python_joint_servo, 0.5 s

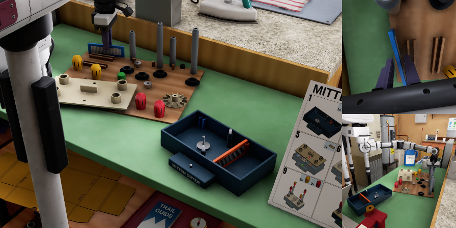R joints -48 92 97 58 85 85 63, 867 211 50, 0 0 -100, -96 -28 0, 21. Torso joints 611. Base. Camera -363 -627 768, 75 36 -56, 45 -90 2
arm.servo_j([-0.830, 1.606, 1.690, 1.021, 1.476, 1.492, 1.098])
arm.gripper.move(0.021)
torso.move(0.611)
base.move(0.000, 0.000, 0.000)

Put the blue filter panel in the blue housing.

arm.servo_j([-0.831, 1.596, 1.696, 1.021, 1.483, 1.480, 1.097])
arm.gripper.move(0.000)
